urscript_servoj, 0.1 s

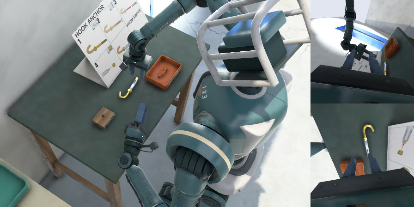R joints 93 27 -116 94 -88 66 -32, 462 -114 908, -1 0 -100, 99 13 -1, 36. L joints -13 27 -22 108 137 -50 -15, 329 43 966, 29 -92 28, -5 -31 -95, 40. Torso joints 457. Base. Camera 7 586 2043, 24 -46 -85, -84 -53 6
servoj([1.6289, 0.4768, -2.0212, 1.6416, -1.5351, 1.1492, -0.5549]) # right
rq_move(172) # right
servoj([-0.2326, 0.4793, -0.3914, 1.8795, 2.3855, -0.8691, -0.2586]) # left
rq_move(162) # left
set_torso([0.457])
set_base([0.000, 0.000, 0.0000])

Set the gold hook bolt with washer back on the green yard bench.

servoj([1.6904, 0.5504, -2.0059, 1.7258, -1.5074, 1.1966, -0.5599]) # right
